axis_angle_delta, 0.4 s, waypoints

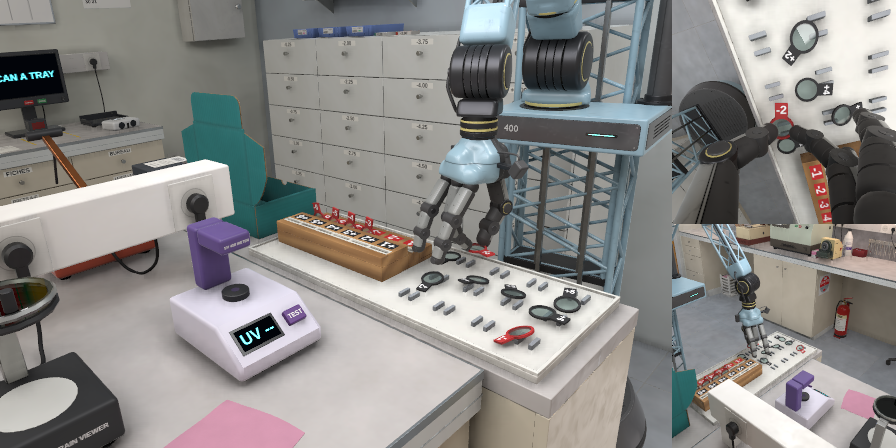R 623 77 71, 1 1 -100, 91 -41 1, 14, tips 0 -20 176, 30 98 175, 0 17 178, -30 95 176. Camera 1427 468 430, -70 -62 -35, -65 76 -5

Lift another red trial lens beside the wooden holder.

position: 6.9 -6.1 2.8; rotation: 0.00 0.00 -1.00 14.2; gripper: 0.0; thumb: 0.0 0.5 -0.2; index: 0.0 0.1 -0.1; middle: 0.0 -0.8 -0.3; ring: 0.0 0.2 0.0
